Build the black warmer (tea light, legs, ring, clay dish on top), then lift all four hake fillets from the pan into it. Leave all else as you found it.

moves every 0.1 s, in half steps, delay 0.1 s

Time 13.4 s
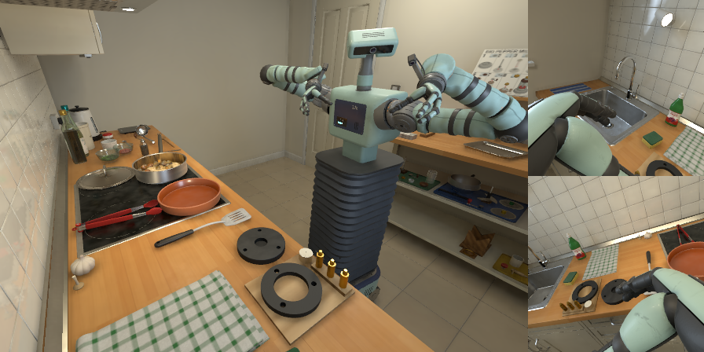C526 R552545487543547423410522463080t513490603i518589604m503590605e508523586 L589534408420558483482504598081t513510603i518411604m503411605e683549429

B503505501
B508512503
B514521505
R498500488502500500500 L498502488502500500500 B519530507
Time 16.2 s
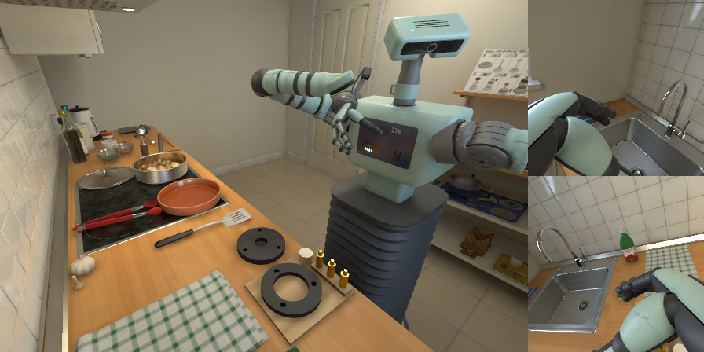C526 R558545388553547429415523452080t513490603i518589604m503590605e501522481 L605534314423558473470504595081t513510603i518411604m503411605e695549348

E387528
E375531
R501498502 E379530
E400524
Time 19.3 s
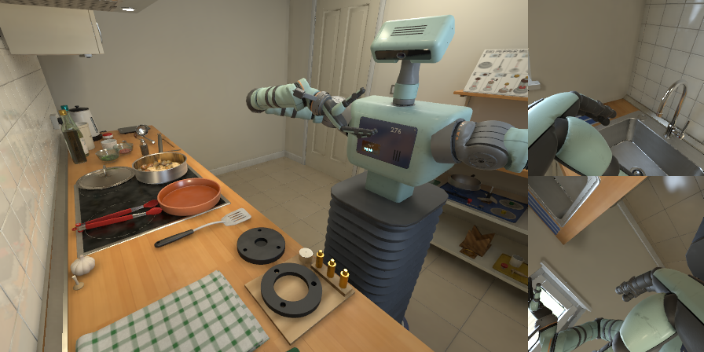C526 R560530401561456434538589476080t513490603i518589604m503590605e495541500 L605534315423558473470504595081t513510603i518411604m503411605e695548348

R377446485510540407500e501538544
R352464487512546407500e504536544
R331488493515552410500e507532543
R322516503517556414500
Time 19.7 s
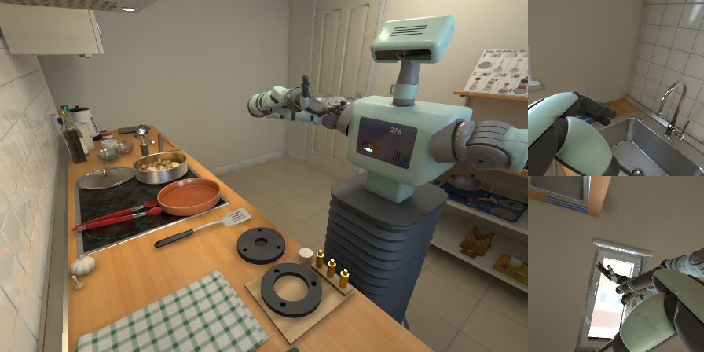C526 R534520397507440420576555466080t513490603i518589604m503590605e496547510 L605534315423558473470504595081t513510603i518411604m503411605e695549348

R320544517523558416500e510530546
R328570533527558417500e511528545
R347594547532554421500e514524542
R372604561535548424500e515520540
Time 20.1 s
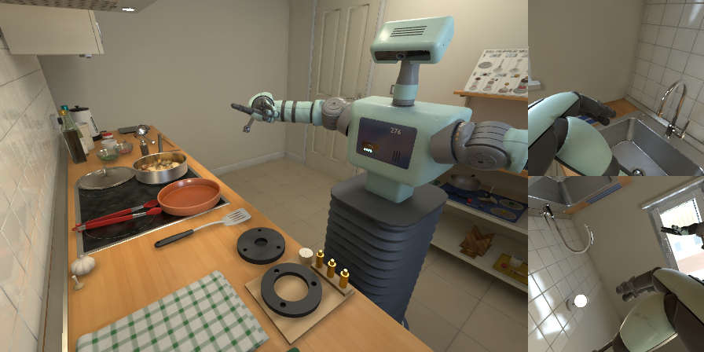C526 R489534401437478426575509434080t513490603i518589604m503590605e498553520 L605534315423558473470504595081t513510603i518411604m503411605e695549348

R398614570538542427500e515518537
R424618577538536429500e515516534
R449610580537528434500e517512536
R468602581536522438500e516508533
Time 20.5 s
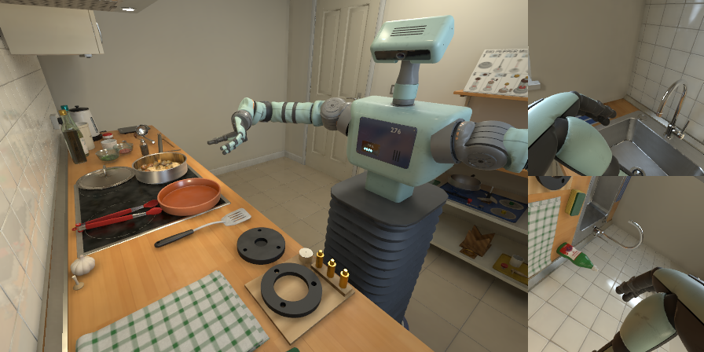C526 R467561417422535449553495415080t513490603i518589604m503590605e502557528 L605534315423558473470504595081t513510603i518411604m503411605e695549348

R483592583535518442500e514510526
R494578583532514445500e514508526
R498564581528508453500e513504522
R502550576526504459500e511504518
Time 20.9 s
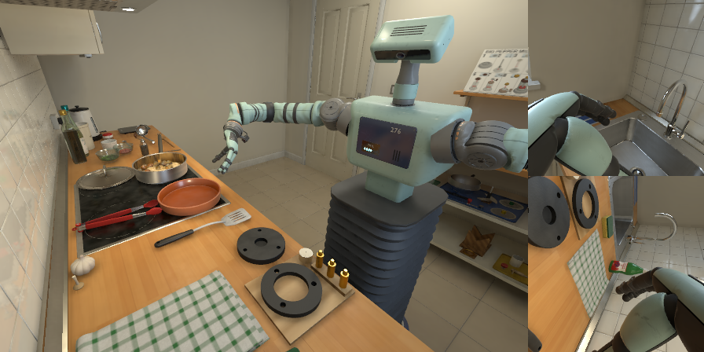C526 R464582436441575471541497409080t513490603i518589604m503590605e505559535 L605534315423558473470504595081t513510603i518411604m503411605e695549348

R505538571520500465500e509504514
R504528565518498470500e509504514
R505520555514498475500e509504514
R506514545510496480500e506504508
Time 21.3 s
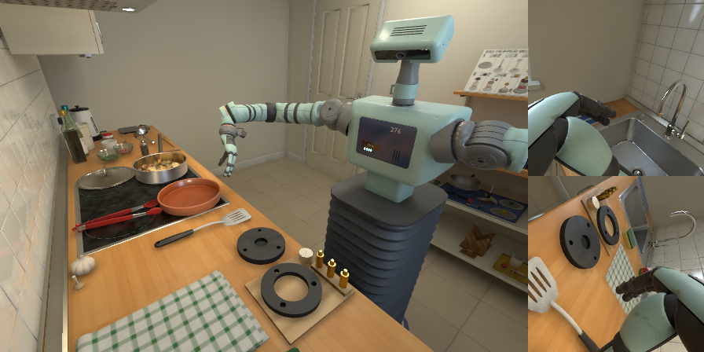C526 R466591451462591483541500409080t513490603i518589604m503590605e508560539 L605534315423558473470504595081t513510603i518411604m503411605e695549348

R507508535508496485500e505502507
R506504524505498491500
R504500514502498494500
hold
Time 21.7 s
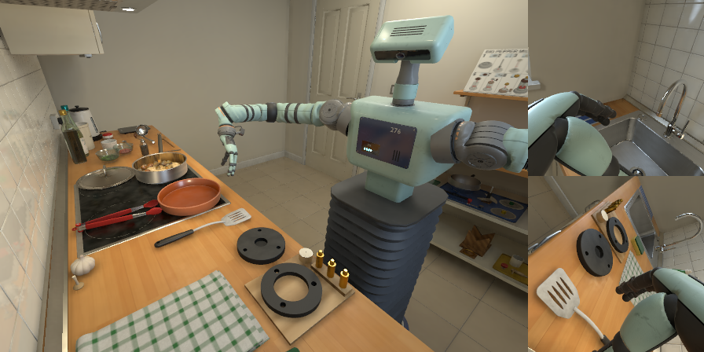C526 R467593458472595487543500410080t513490603i518589604m503590605e509560541 L605534315423558473470504595081t513510603i518411604m503411605e695549348

hold
hold
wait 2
R503494503
hold
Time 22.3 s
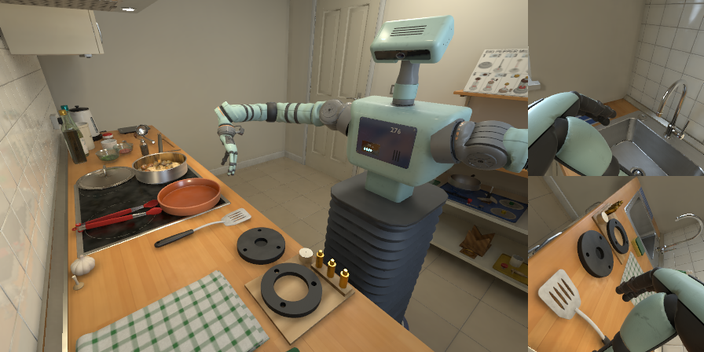C526 R467593458472595487543500410080t513490603i518589604m503590605e509560541 L605534315423558473470504595081t513510603i518411604m503411605e695549348

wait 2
L502498501
L503502500501502498500
L504512493501502496500e501514498
L503524487502504494500e498526496
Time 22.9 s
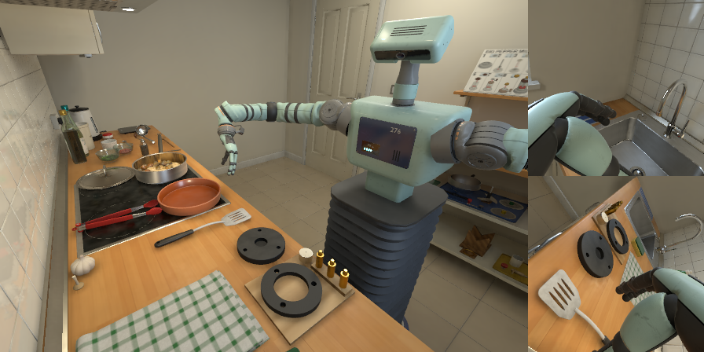C526 R467593458472595487543500410080t513490603i518589604m503590605e509560541 L605534315423558474470504595081t513510603i518411604m503411605e695549348

L500534484504508493500e489538491
L495546482506512490500e489544488
Re502502501 L486558482506516487500e481552486
L472570486508522485500e470562482
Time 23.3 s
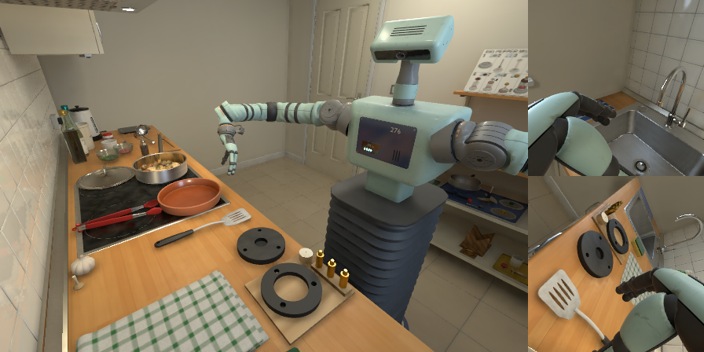C526 R467593458472595487543500410080t513490603i518589604m503590605e509560542 L604543312426564480476503597081t513510603i518411604m503411605e694556346

L454576494507530483500e459566477
L437584506507536483500e446570474
L416584522505544483500e432572472
L396582542500554482500e414568470
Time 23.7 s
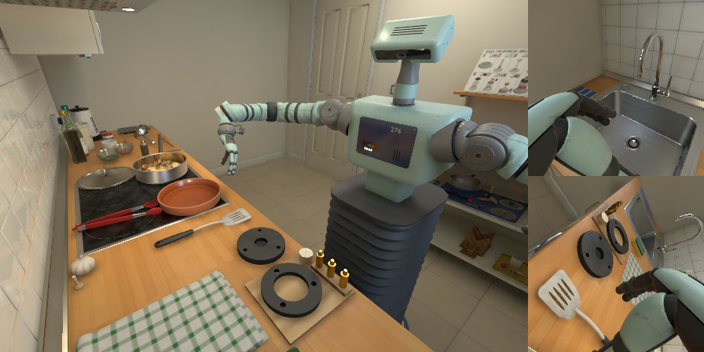C526 R467593458472595487543500410080t513490603i518589604m503590605e510560541 L595560311432573499497499600081t513510603i518411604m503411605e685571341

L381574563494562479500e399558470
L370566585489570479500e385548471
L367554607482574481500e376534474
L372546625478578483500e370522482
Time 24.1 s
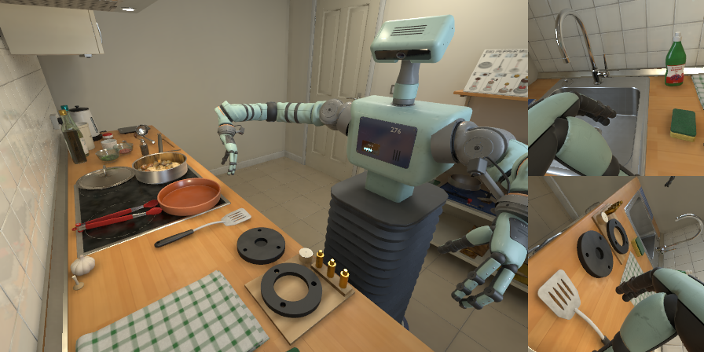C526 R467593458472595487543500410080t513490603i518589604m503590605e510560542 L569578324450584523542500591081t513510603i518411604m503411605e663583334

L381534635471580485500e367506487
L397526641465580485500e369490494
L417522640461576487500e377480501
L433520630458572490500e387472507
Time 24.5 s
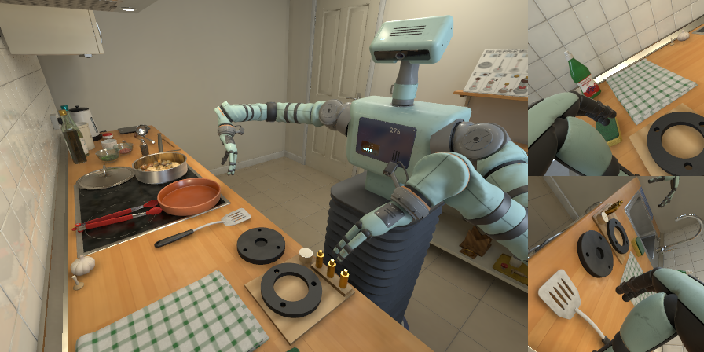C526 R467593458472595487543500410080t513490603i518589604m503590605e510560542 L544588353478595524586506551081t513510603i518411604m503411605e635584331

L451520617458566490500e399466512
L467518599460558491500e413462514
L480516581464550492500e429464515
L488514562470540495500e444470515
